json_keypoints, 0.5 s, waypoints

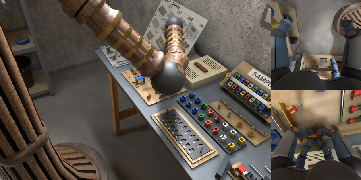R 592 -368 38, 0 0 -100, 100 9 0, 26, tips 0 -25 176, 21 -4 177, -4 21 177, -25 1 175. L 293 653 277, 0 0 -100, 39 -92 0, 195, tips 0 110 179, 110 0 179, 0 -110 179, -110 0 179. Base. Camera -300 -779 788, 61 43 -66, 57 -82 0
{"right": {"points": [591.7, -368.2, 158.3, 568.7, -370.2, 38.3, 614.4, -366.3, 38.3], "thumb": [0.0, -24.6, 176.3], "index": [21.2, -3.7, 177.2], "middle": [-3.6, 20.8, 177.3], "ring": [-24.8, 0.7, 175.5]}, "left": {"points": [293.1, 652.8, 397.4, 334.5, 553.7, 277.1, 251.4, 752.4, 277.7], "thumb": [0.0, 109.8, 178.8], "index": [109.8, 0.0, 178.8], "middle": [0.0, -109.8, 178.8], "ring": [-109.8, 0.0, 178.8]}, "base": [0.0, 0.0, 0.000]}

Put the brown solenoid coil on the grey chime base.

{"right": {"points": [591.7, -368.4, 170.5, 579.2, -369.5, 50.6, 603.9, -367.3, 50.5], "thumb": [0.0, -19.7, 174.2], "index": [8.6, -0.5, 170.5], "middle": [-0.3, 8.8, 170.5], "ring": [-17.6, 0.4, 171.9]}, "left": {"points": [293.4, 652.9, 397.3, 334.6, 553.9, 276.9, 251.5, 752.6, 277.7]}}
